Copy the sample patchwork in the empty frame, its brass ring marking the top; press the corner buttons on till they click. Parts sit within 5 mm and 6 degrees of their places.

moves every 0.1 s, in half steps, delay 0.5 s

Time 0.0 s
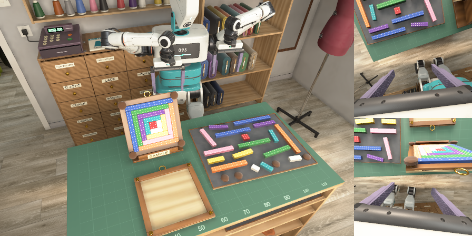C542 R489677495500600500401500485128e419622521 L567676538500600500401500485128e621611590

hold
R500496500 L500496500
R500484500e500484500 L500484500e500484500
R500468500e500466500 L500468500e500466500
R500454500e500456500 L500456500e500456500
R500448500e501454502 L500448500e498454501
R500450500e501456502 L500448500e498456501
R500458500e500460500 L500458500e500458500
R500460500e500460500 L500462500e500460500
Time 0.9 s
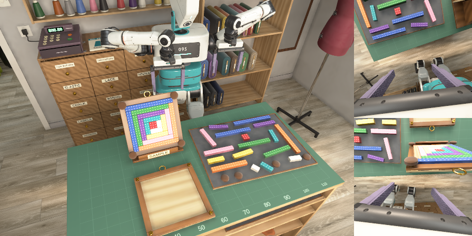C542 R489675495500600500401500485128e419620521 L567674538500600500401500485128e621610590

R500460500e500460500 L500462500e500460500
R500460500e500460500 L500460500e500460500
R500462500e500460500 L500460500e500460500
R500468500e499462498 L500468500e502462499
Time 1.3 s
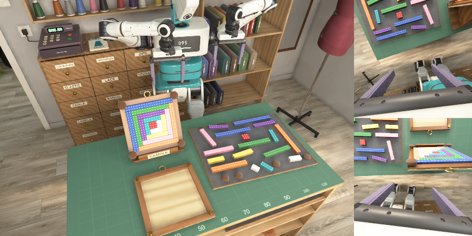C542 R489664495500600500401500485128e419610521 L567663538500600500401500485128e621600590

R500482500e499472498 L500482500e503472498
hold
hold
hold
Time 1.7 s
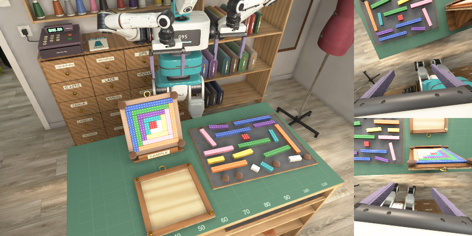C542 R489656495500600500401500485128e419602521 L567655538500600500401500485128e621591590

hold
hold
B500500498
B500500491
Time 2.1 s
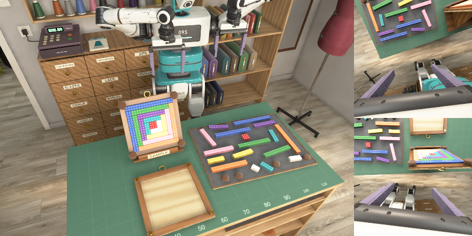C542 R489652495500600500401500485128e419596521 L567651538500600500401500485128e621585590

B500500480
B500500470
B500500461
B500500452
R498500501 B500500444
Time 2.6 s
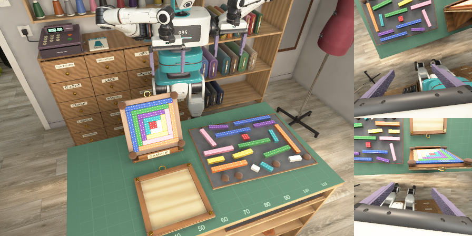C542 R488652495500600500401500485128e419596521 L567651538500600500401500485128e621586590

L497498499 B500500437
B500500431
B500500427
B500500424
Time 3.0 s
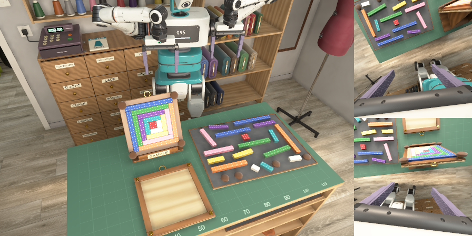C542 R479652496500600500400500494128e412596528 L561651532500600500400500493128e619586580

R498498501 L500500500 B500500421
B500500420
B500500422
R500500500 B500500424
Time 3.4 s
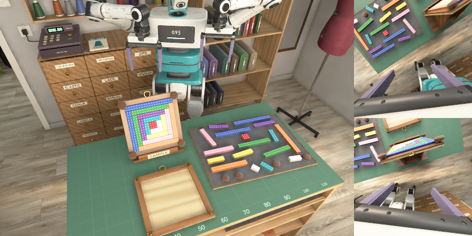C542 R459652503500600500401500513128e399596547 L546650522500600500401500512128e612585558

B500500427
B500500432
B500500438
R502500499 B500500445
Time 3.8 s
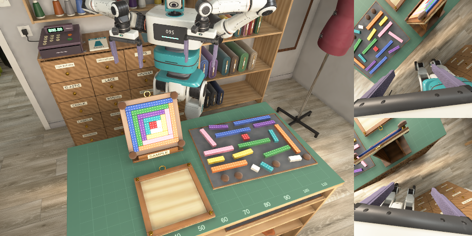C542 R436651516500600500407500536128e388596573 L525650514500600500407500536128e598585532

B500500453
B500500462
B500500472
R502500499 L502500499 B500500482
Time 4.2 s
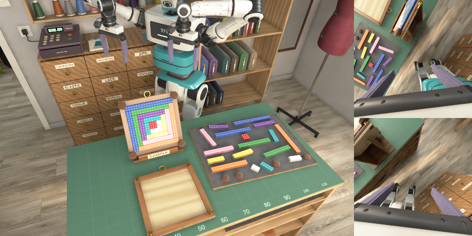C542 R418652533500600500417500556128e384596599 L504650511500600500417500556128e579585513

B500500491
R501500497 B507500498
B522500501
L498502497 B537500501
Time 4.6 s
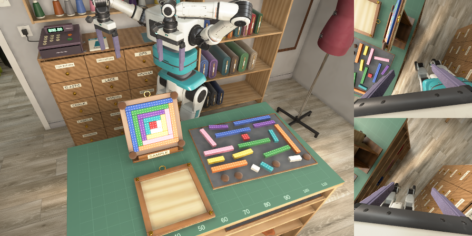C542 R408652546500600500426500567128e385596616 L491650512500600500426500567128e565585502

B544500500
B543500499
B533500500
B516500500
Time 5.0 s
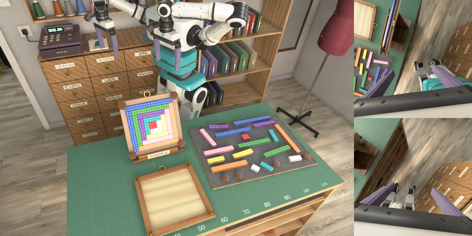C542 R406651549500600499429500570128e385596620 L487650512500600500428500570128e561585499

hold
B498500500
B500500500
B503500500
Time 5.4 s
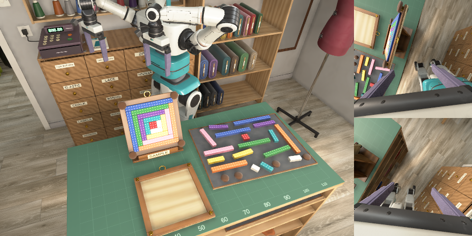C542 R393652535500600500429500570128e372596607 L475651498500600500428500570128e549586487

B505500500
B506500500
B507500500
B507500500
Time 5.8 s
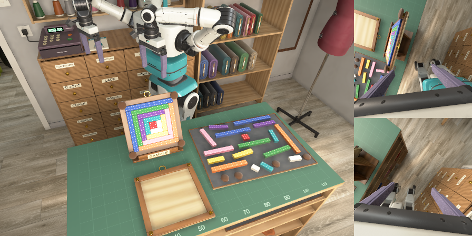C542 R391651533500600500428500570128e369596604 L472650496500600500428500570128e546586484

B508500500
B509500500
B509500500
R500500500 B509500500
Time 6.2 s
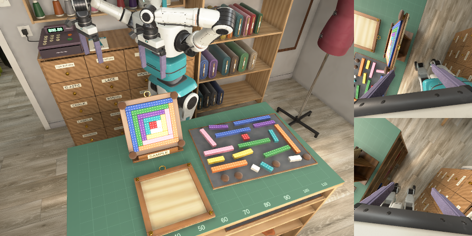C542 R390652531500600500429500570128e368596603 L471651495500600500428500570128e545586483

B510500500
B510500500
B510500500
B511500500
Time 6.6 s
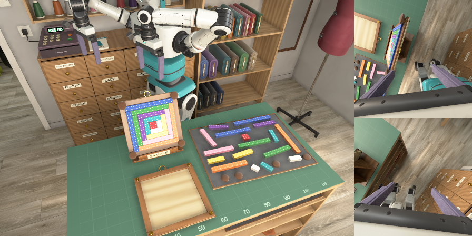C542 R387652529500600500429500570128e366596600 L469650492500600500428500570128e543586480

B511500500
B511500500
B510500500
B510500500
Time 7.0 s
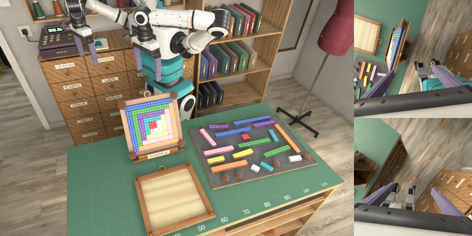C542 R384652526500600500429500570128e363596597 L466651489500600500428500570128e540586477

B509500500
B509500500
B509500500
B508500500
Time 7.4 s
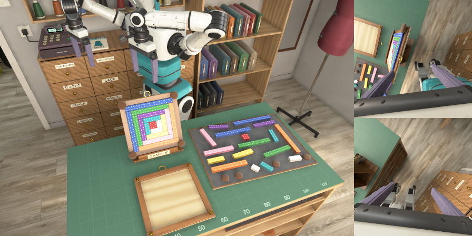C542 R381652522500600500429500570128e360596594 L462651486500600500428500570128e536586474

B507500500
B506500500
B506500500
B505500500
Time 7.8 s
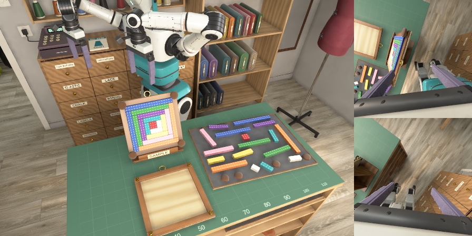C542 R378652519500600500429500570128e357596591 L459651483500600500428500570128e534586471

B504500500
hold
B501500500
hold
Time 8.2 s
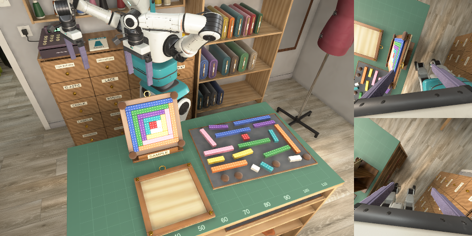C542 R376652517500600500429500570128e354596588 L457651480500600500428500570128e531586469

hold
B501500500
hold
B502500500
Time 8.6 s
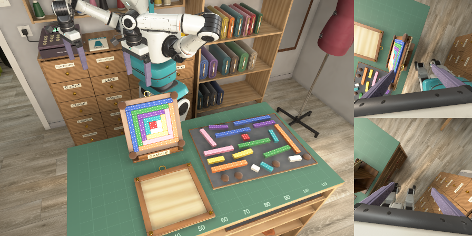C542 R374652516500600500429500570128e353596587 L456651479500600500428500570128e530586467

hold
B502500500
B502500500
B503500500
B503500500
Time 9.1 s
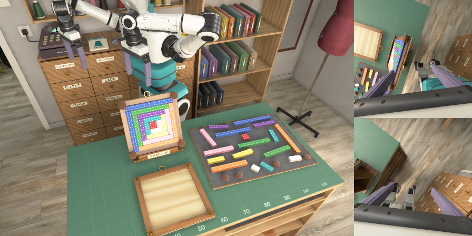C542 R374652516500600500429500570128e353596587 L456651479500600500428500570128e530586467

B503500500
B503500500
B504500500
B504500500
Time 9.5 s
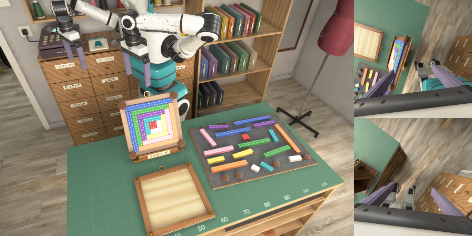C542 R374652515500600500429500570128e352596586 L455650478500600500428500570128e529586466

B504500500
B505500500
B505500500
B505500500
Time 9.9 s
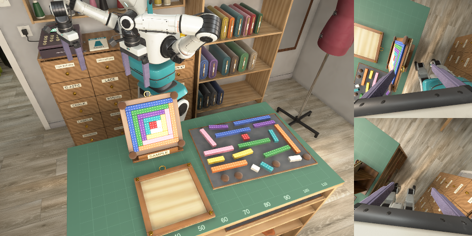C542 R373652514500600500429500570128e351596585 L454651477500600500428500570128e528586465

B505500500
B505500500
B505500500
B505500500
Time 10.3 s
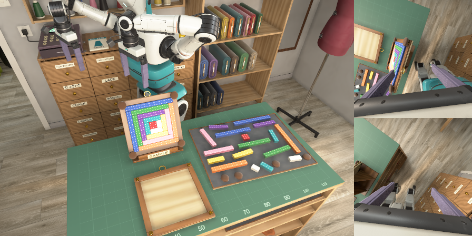C542 R371652513500600500429500570128e350596584 L453650476500600500428500570128e527586464

B505500500
B506500500
B506500500
B505500500
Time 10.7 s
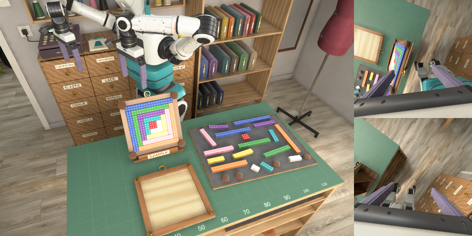C542 R370652511500600500429500570128e349596582 L451651474500600500428500570128e525586462

B505500500
B505500500
B505500500
B505500500
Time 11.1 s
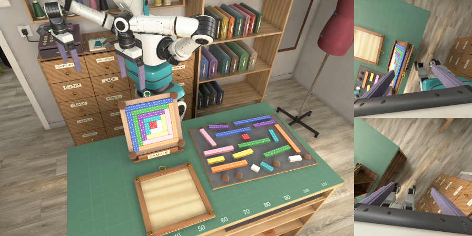C542 R368652509500600500429500570128e347596581 L450650473500600500428500570128e524586461

B505500500
B505500500
B505500500
B504500500
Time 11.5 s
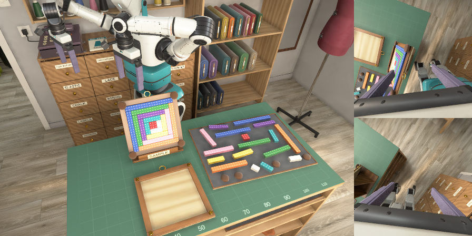C542 R367652508500600500429500570128e345596579 L448650471500600500428500570128e522586459

B504500500
B504500500
B504500500
B503500500
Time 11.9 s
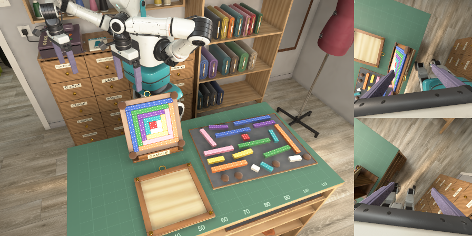C542 R365652506500600500429500570128e344596577 L446651470500600500428500570128e521586458

B503500500
B503500500
hold
B502500500
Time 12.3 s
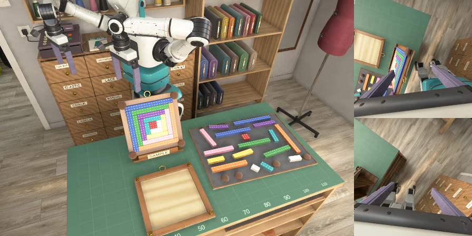C542 R364652505500600500429500570128e342596576 L445650468500600500428500570128e519586456

hold
B501500500
hold
B501500500
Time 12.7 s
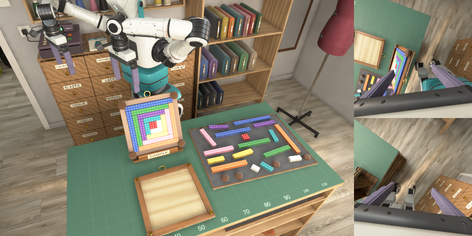C542 R363652504500600500429500570128e341596575 L444650467500600500428500570128e518586455

hold
B502500500
B503500500
B505500500
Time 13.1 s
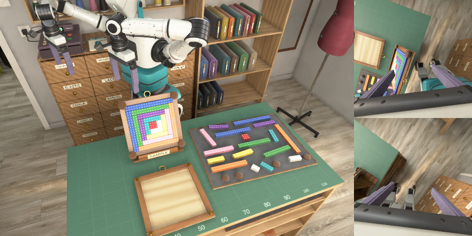C542 R362652503500600500429500570128e341596575 L444651467500600500428500570128e518586455

B506500500
B508500500
B509500500
B509500500
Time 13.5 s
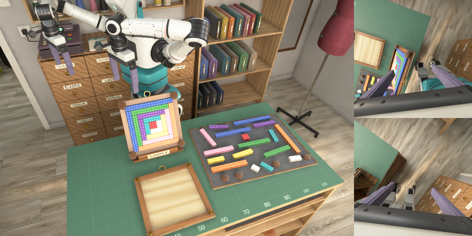C542 R362652503500600500429500570128e341596574 L443651466500600500428500570128e518586454

B509500500
B510500500
B509500500
B508500500
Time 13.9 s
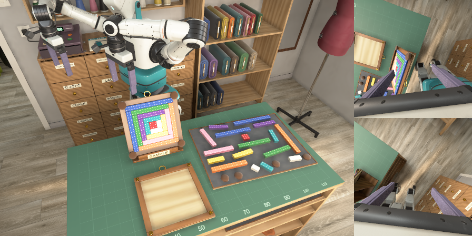C542 R360652501500600500429500570128e339596572 L441650464500600500428500570128e516586453

B506500500
B505500500
hold
hold
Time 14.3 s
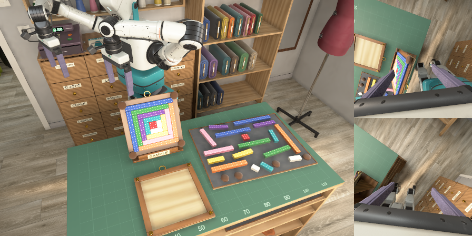C542 R357652498500600500429500570128e336596569 L438650461500600500428500570128e513586450

hold
hold
hold
hold
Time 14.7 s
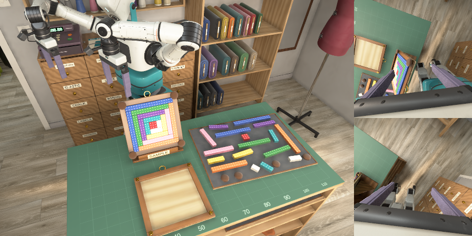C542 R355652496500600500429500570128e334596567 L436651459500600500428500570128e511586447

hold
hold
hold
hold
hold
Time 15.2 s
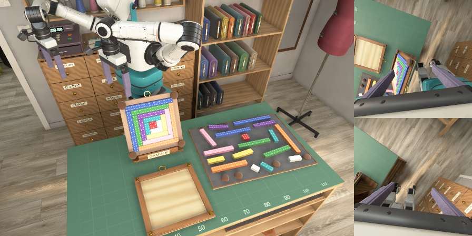C542 R355652496500600500429500570128e334596567 L436651459500600500428500570128e511586447

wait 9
L502500499500498500460
L507500492500494500460
L513500483500486500460
L520500475500478500500
L527500466500470500460
L531500462500466500460
L533500461499464498463
L533500458499464498500
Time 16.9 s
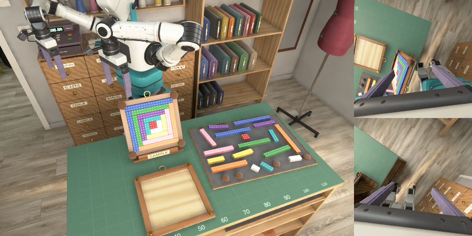C542 R355652496500600500429500570128e334596567 L437651459500600500427500568128e511586447

L534500460500466500500
L533500461500464500500
L532500459499464498500
L532500459499464498500
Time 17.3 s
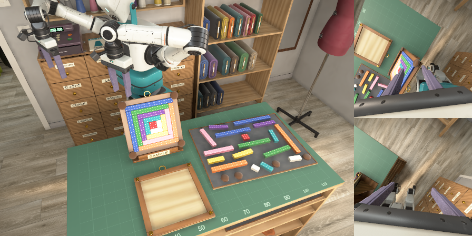C542 R355652496500600500429500570128e334596567 L443651452499600501414499551050e518590447

L532500459499464498500
L534500460499466498500
L534500460497466499500
L532500459497464499500
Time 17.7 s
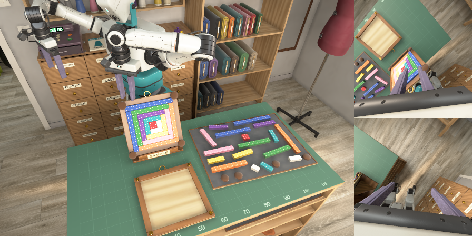C542 R355652496500600500429500570128e334596567 L450651443499600501403499526035e524596447

L532500459500464500500
L533502461500464500500e514508508
L534502460499464498500e513496515
L532504459499464498500e511492515
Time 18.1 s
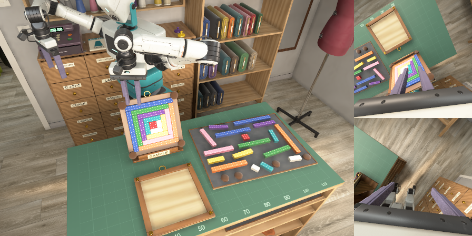C542 R355652496500600500429500570128e334596567 L457651434500600501400500499035e529601447

L532508459499464498500e511492515
L533514458499466498500e511492515
L534518460500466500500e509490516
L533522461500464500500e508490514
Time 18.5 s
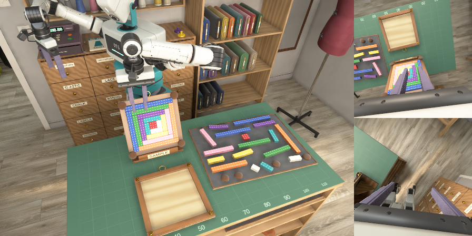C542 R355652496500600500429500570128e334596567 L464651425499600501404499472035e533606448

L532526459497464499500e507500508
L532532459497464499500e507514500
L532538459500464500500
L534546460499464498500
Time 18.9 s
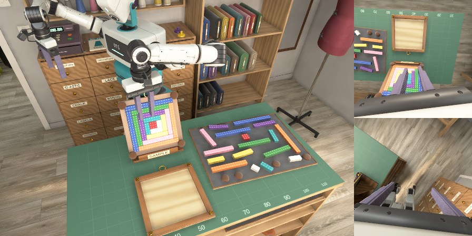C542 R355652496500600500429500570128e334596567 L472653416500600501415500447035e535604451

L533554458499464498500
L530568460500466500500
L531580462500466500500
L527590466497470499500
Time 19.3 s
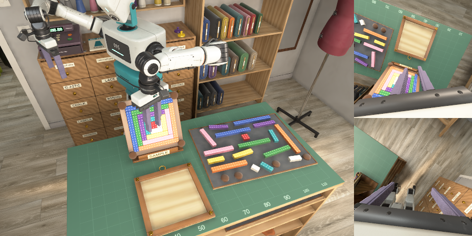C542 R355652496500600500429500570128e334596567 L479658407500600500433500426035e537605453

L523592471497476499500
L515588482499484498500
L509578488500490500500
L503558494
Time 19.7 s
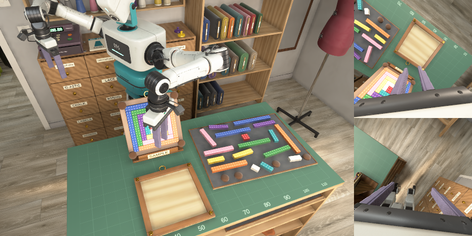C542 R355652496500600500429500570128e334596567 L486671398500600501456501410035e538610451

L501538497
L500518500497500499500
hold
hold
